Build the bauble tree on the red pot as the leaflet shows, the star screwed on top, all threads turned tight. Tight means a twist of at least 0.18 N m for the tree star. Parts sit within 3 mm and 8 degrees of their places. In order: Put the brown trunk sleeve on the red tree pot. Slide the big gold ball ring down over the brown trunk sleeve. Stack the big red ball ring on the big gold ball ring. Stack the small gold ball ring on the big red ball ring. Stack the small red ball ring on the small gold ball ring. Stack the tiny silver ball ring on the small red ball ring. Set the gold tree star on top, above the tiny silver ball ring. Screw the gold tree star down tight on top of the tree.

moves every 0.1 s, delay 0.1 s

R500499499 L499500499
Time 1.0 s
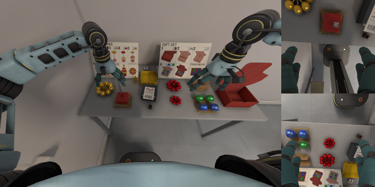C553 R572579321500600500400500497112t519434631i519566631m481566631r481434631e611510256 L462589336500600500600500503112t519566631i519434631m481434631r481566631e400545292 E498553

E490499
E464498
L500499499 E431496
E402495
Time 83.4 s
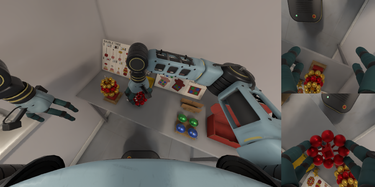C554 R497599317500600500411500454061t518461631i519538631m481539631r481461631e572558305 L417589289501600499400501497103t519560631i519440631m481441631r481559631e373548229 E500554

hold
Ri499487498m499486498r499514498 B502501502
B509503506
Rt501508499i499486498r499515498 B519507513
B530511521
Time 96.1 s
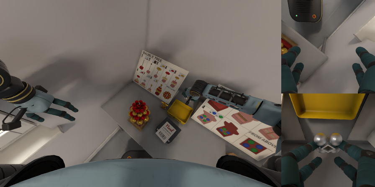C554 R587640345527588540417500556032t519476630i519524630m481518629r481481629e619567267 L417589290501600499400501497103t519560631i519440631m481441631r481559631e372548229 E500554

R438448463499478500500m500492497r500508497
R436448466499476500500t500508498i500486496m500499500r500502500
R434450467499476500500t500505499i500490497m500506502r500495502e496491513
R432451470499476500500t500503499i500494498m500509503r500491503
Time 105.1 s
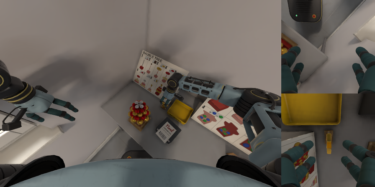C554 R547652342500600500434500425048t518468631i519532631m481532631r481468631e598573290 L417589289501600500400501497103t519560631i519440631m481441631r481559631e373548229 E500554

R499526498t500505500i500495500m500495500r500505500
R500522498t500504500i500495500m500495500r500505500
R500516498t500504500i500495500m500495500r500505500
R501509499t500504500i500495500m500495500r500505500
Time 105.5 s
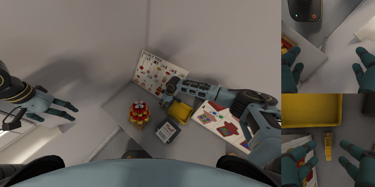C554 R547659342500600500433500426039t518472631i519528631m481528631r481473631e596575290 L417589289501600500400501497103t519560631i519440631m481441631r481559631e373548229 E500554

R501504499t500504500i500495500m500495500r500505500
Rt500504500i500495500m500495500r500505500
Rt500504500i500495500m500495500r500505500
Rt500504500i500495500m500495500r500505500
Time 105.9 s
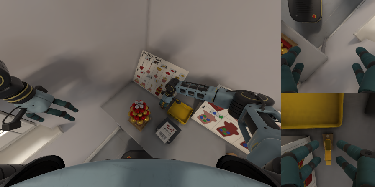C554 R547660342500600500433500426029t518477631i519522631m481522631r481478631e596575290 L417589289501600500400501497103t519560631i519440631m481441631r481559631e373548229 E500554

Rt500504500i500495500m500495500r500505500
Rt500504500i500495500m500495500r500505500
Rt500504500i500495500m500495500r500505500
Rt500504500i500495500m500495500r500505500
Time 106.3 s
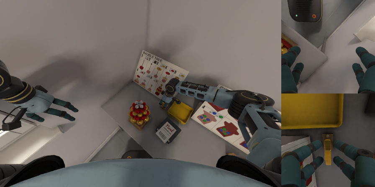C554 R547660341500600500433500426019t518482631i519517631m481517631r481484631e596575290 L417589289501600500400501497103t519560631i519440631m481441631r481559631e373548229 E500554

Rt500504500i500495500m500495500r500505500
Rt500504500i500495500m500495500r500505500
Rt500504500i500495500m500499500r500501500
Rt500500501i500499499m500498499r500501499
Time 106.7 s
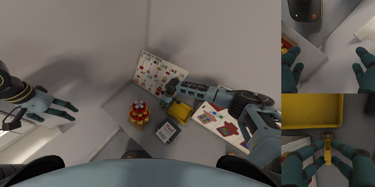C554 R547660342500600500433500426009t518486631i519512632m481513632r481487632e596575290 L417589289501600500400501497103t519560631i519440631m481441631r481559631e373548229 E500554

Rt500508497i500486494m500484493r500516493
R500497499t500518491i500473484m500470483r500529483
R500494499t500524485i500464475m500463474r500537474
R500488499t500523486i500466476m500464475
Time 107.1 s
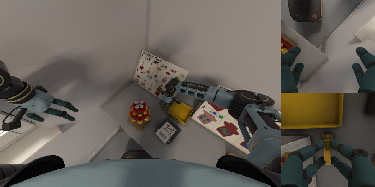C554 R547660341500600500433500426006t518488630i519510630m481511631r481489631e596575290 L417589289501600499400501497103t519560631i519440631m481441631r481559631e373548229 E500554

R501482499t500522487r500536475
R501475499t500521488
R500469499
R497461497500501500500
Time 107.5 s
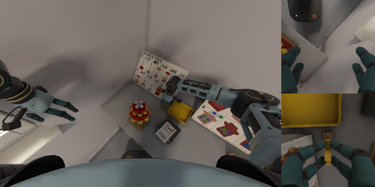C554 R547653341500600500433500426005t518488629i519510630m481511631r481489630e598573290 L417589289501600500400501497103t519560631i519440631m481441631r481559631e373548229 E500554

R492453495500503500500
R480444489500507500500
R470437484500511500500e499477508
R460432478499514500500
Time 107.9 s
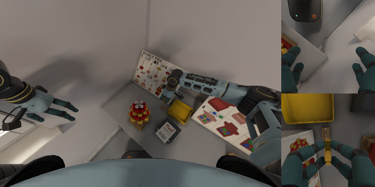C554 R542638339500600501429501430005t518488629i519510630m481511631r481489630e600567290 L417589289501600499400501497103t519560631i519440631m481441631r481559631e372548229 E500554

R455430476499517500500
R453428474499519500500
R453427475499521500500
R453427474499521500500
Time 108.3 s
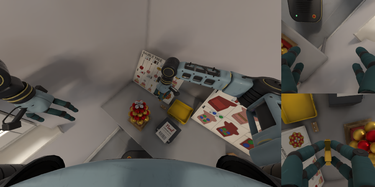C554 R527613331500600501415500447005t518488629i519510630m481511631r481489630e596560295 L417589289501600499400501497103t519560631i519440631m481441631r481559631e373548229 E500554

R452429473499521500500
R448435471499520500500e462472521
R446443470499518500500
R446460470499514500500
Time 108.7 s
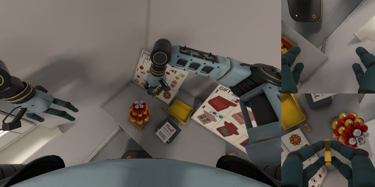C554 R511594323500600501406501465005t518488629i519510630m481511631r481489630e585552301 L417589289501600499400501497103t519560631i519440631m481441631r481559631e373548229 E500554

R450477473499511500500
R462495478
R475507485500504501500
R487510491
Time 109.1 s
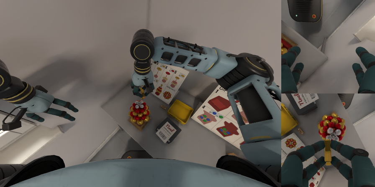C554 R499592317501600500404501473005t518488629i519510630m481511631r481489630e574550305 L417589289501600499400501497103t519560631i519440631m481441631r481559631e373548229 E500554

hold
hold
hold
hold
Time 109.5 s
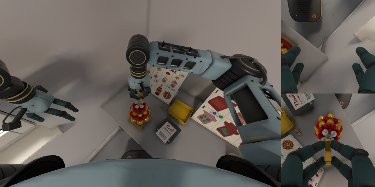C554 R498593317500600500404500473005t518488629i519510630m481511631r481489630e573551305 L417589289501600500400501497103t519560631i519440631m481441631r481559631e373548229 E500554

hold
R501504499500502501500
R500509498501504502500
R500512498501504502500
R500513498
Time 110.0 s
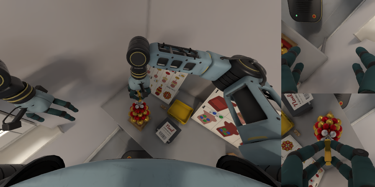C554 R498596317499600501403499476005t518488629i519510630m481511631r481489630e573552305 L417589289501600500400501497103t519560631i519440631m481441631r481559631e373548229 E500554

R501512499
R501511499
R501509499
R501508499
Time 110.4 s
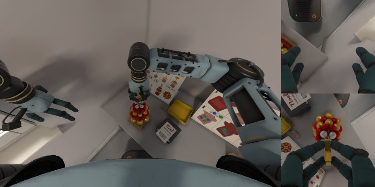C554 R498599317498600501403499477005t518489629i519510630m481511631r481489630e574554305 L417589289501600500400501497103t519560631i519440631m481441631r481559631e373548229 E500554

R501507499
R501505499
R501503499
hold
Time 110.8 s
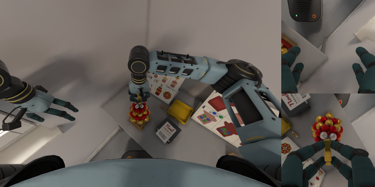C554 R498600317498600501403499477005t518488629i519510630m481511631r481489630e574554305 L417589289501600500400501497103t519560631i519440631m481441631r481559631e373548229 E500554

hold
hold
R500501499500513500500
R500501499500528500500
R500501499500548500500e499500500
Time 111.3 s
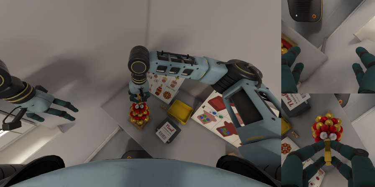C554 R498601317498600501402499482005t518488629i519510630m481511631r481489630e574555305 L417589290501600500400501497103t519560631i519440631m481441631r481559631e373548229 E500554

R500501500500563500500 Le500500501
R500501500500574500500e496498501
R500501500500579500500
R500501500500582500500
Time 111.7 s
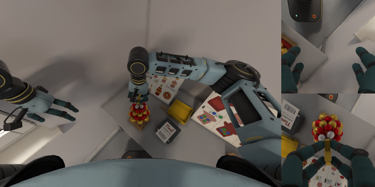C554 R497601317500600502410499544005t518488629i519510630m481511631r481489630e573554305 L417589290501600500400501497103t519560631i519440631m481441631r481559631e373549229 E500554

R500501500500580500500
R501501499500571500500
R501501499500558501500
R501501499500538501500
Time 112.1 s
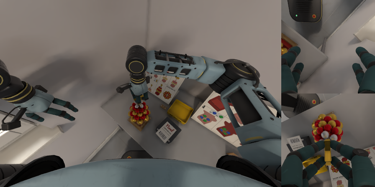C554 R498600317501600501469499595005t518488629i519510630m481511631r481489630e572555305 L417589290501600500400501497103t519560631i519440631m481441631r481559631e373549229 E500554

R501501499500521500500
R501501499500509500500
hold
R500501500
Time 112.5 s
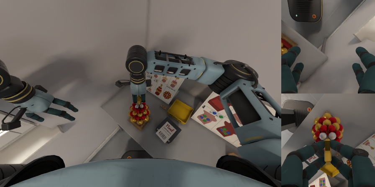C554 R498600317502600501494499600005t518488629i519510630m481511631r481489630e572555305 L417589290501600500400501497103t519560631i519440631m481441631r481559631e373549229 E500554

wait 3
Rt500516492i500473484m500471482r500528483
R501501499t500506498i500490496m500489496r500510496
Rt500499500i500501500m500501500r500499500
Rt500498500i500503500m500503500r500498500
hold
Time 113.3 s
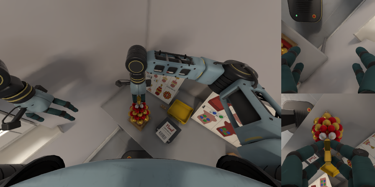C554 R498600317501600501494499600009t518486630i519511630m481512631r481487631e572555306 L417589290501600500400501497103t519560631i519440631m481441631r481559631e373549229 E500554

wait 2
R501499499
hold
R501498499
R501497499
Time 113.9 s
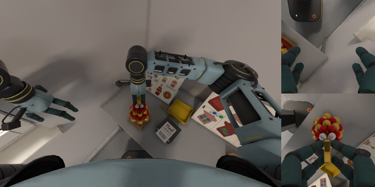C554 R498600317501600501494499600012t518485630i519513630m481514631r481486631e572555305 L417589290501600500400501497103t519560631i519440631m481441631r481559631e373549229 E500554

R501495499500499501500r500501499
R502492499499497501500
R502491499499492501500
R502491499499485501500
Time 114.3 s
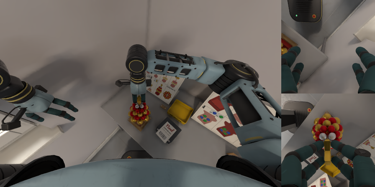C554 R498599317501600501493499600012t518485630i519513630m481514631r481486630e573555305 L417589289501600500400501497103t519560631i519440631m481441631r481559631e373549229 E500554

R501491499500476501500e501493500
R501490499500467500500t500502500
R501492499500453500500t500501500i500502500m500502500r500499500
R501495499500441500500t500499501i500503501r500497501
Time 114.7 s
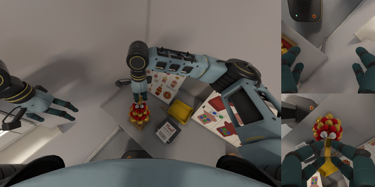C554 R498597317500600500468500595010t518486630i519513630m481514631r481487630e573553305 L417589289501600500400501497103t519560631i519440631m481441631r481559631e373548229 E500554

R501498499500432500500t500498501m500502500
R501500499500427500500t500497501i500503501m500502500
R501500499500425500500
R501500499500424500500e500499500
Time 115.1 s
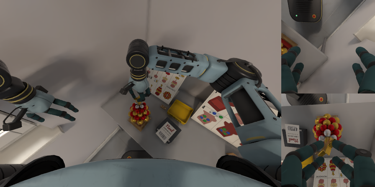C554 R498596317500600500414500551015t518484631i519516631m481516631r481484631e573554305 L417589289501600500400501497103t519560631i519440631m481441631r481559631e373549229 E500554

R501499499500424500500
R501499499500424500500
R501500499500424500500
R501500499501424500500
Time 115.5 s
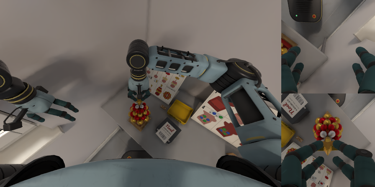C554 R498596317500600500407500464017t518484631i519517631m481517631r481484631e573554305 L417590289501600499400501497103t519560631i519440631m481441631r481559631e373549229 E500554

R501500499501425500500e501498500
R501499499501425500500
R501499498500425500500
R501499498500428500500
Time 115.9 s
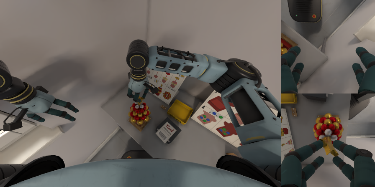C554 R498596317500600500460500408017t518484631i519517631m481517631r481484631e573553305 L417590289501600500400501497103t519560631i519440631m481441631r481559631e373549229 E500554

R501500499500446500500
R501500499
R501500499501486500500
hold
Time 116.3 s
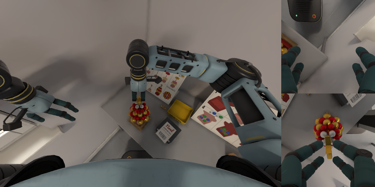C554 R498596317500600500505500400017t518484631i519517631m481517631r481484631e573554305 L417590289501600500400501497103t519560631i519440631m481441631r481559631e373549229 E500554

hold
hold
R502505499
R502510499
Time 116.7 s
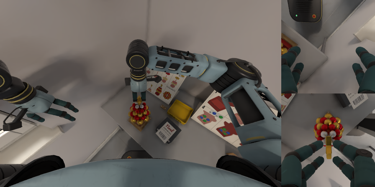C554 R498596317500600500507500400017t518484631i519517631m481517631r481484631e573554305 L417590289501600500400501497103t519560631i519440631m481441631r481559631e373549229 E500554

R501513499500501500500
R501512499500506500500
R501508499500525500500
R501504499500548500500e500501500
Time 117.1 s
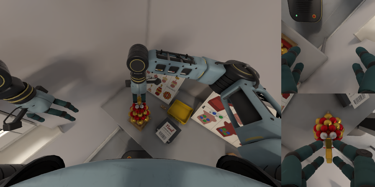C554 R498600317500600500495500400017t518484631i519517631m481517631r481484631e573556305 L417590289501600500400501497103t519560631i519440631m481441631r481559631e373549229 E500554

R501502499500566500500
R501500499500576500500
R501500499500579500500
R501500499500580500500m500498500e500501500
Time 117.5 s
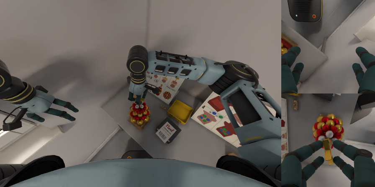C554 R498600317500600500434500425017t518483631i519517631m481518631r481484631e573556305 L417589289501600500400501497103t519560631i519440631m481441631r481559631e373549229 E500554

R501500499500580501500
R501500499500580501500
R501500499500580501500m500498500
R501500499500580500500
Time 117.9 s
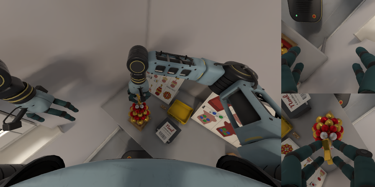C554 R498601317500600500400500500018t518483631i519517631m481517631r481484631e573557305 L417589289501600500400501497103t519560631i519440631m481441631r481559631e373549229 E500554

R501500499500581500500t501501501e500501500
R501500499500581500500
R501500499500581501500
R501500499500580501500m500500499
